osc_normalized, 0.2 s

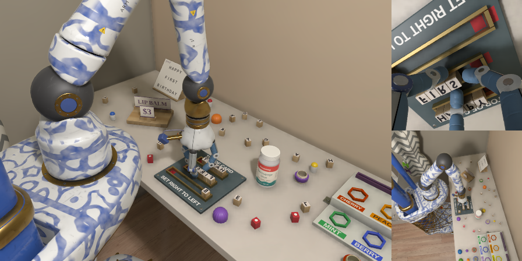R 289 -180 763, 0 0 -100, 99 14 0, 24, tips 0 -21 146, 15 8 145, -19 11 147. Base. Camera -340 -463 1361, 75 34 -56, 42 -91 0

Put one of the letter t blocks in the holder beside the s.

[0.000, 0.000, 0.015, 0.000, 0.000, 0.000, 0.62, 0.000, -0.006, -0.002, 0.007, 0.006, 0.003, 0.008, -0.004, 0.000, 0.000, 0.000, 0.000]
